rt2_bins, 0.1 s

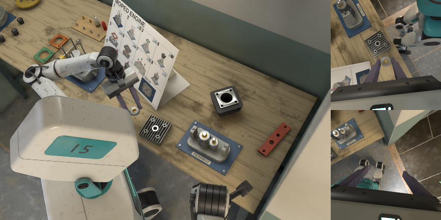R 311 -204 291, 0 0 -100, 0 -100 0, 128. L 234 348 90, 8 -31 -95, -97 -25 0, 40. Base. Camera 231 -358 1202, 9 50 -86, 93 -35 -11

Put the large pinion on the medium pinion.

0 128 128 128 128 128 128 0 141 116 134 128 128 131 254 128 128 128
